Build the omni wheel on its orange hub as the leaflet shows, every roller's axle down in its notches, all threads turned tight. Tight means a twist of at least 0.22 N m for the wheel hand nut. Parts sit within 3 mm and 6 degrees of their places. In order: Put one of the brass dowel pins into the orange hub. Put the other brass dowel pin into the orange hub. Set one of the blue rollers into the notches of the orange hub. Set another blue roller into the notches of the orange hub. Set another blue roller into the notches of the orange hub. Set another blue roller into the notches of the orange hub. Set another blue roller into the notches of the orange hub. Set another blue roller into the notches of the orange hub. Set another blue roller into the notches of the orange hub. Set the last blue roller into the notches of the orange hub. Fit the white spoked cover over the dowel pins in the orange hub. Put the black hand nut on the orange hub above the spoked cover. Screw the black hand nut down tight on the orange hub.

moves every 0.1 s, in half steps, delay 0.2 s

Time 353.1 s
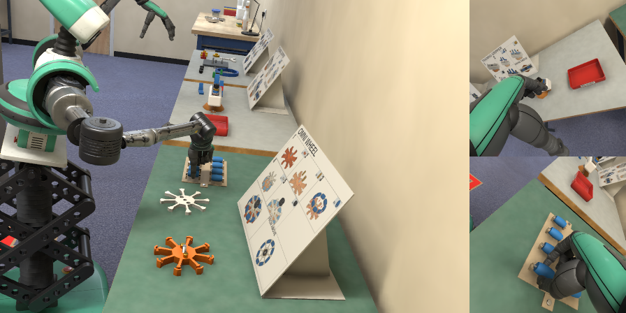C522 R487658594500600500499500600008t515530624i515562625m507544572r490540564l479540558e435606508 L430578728501600500406501466096t515512623i521394624m504394625r487393622l472396602e353590745

R505466408501566506500m500500497r500500497l500500498
R507486389503572505500
R507496385503572505500t502514496m500500497r500501497l500500498e395482465
R507500385503572505500
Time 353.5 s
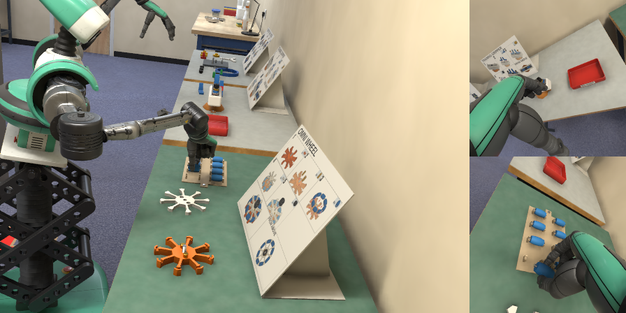C522 R488648583497600501534500594008t515531624i515562625m507544568r490540561l479540555e423601501 L430578728501600500406501466096t515512623i521394624m504394625r487393622l472396602e353590745

R508498386504572504500m500500497r500501498l500501498
R507500385504572504500
R506500383504570503500m500501498r499501498
R506500383504570503500e436484501
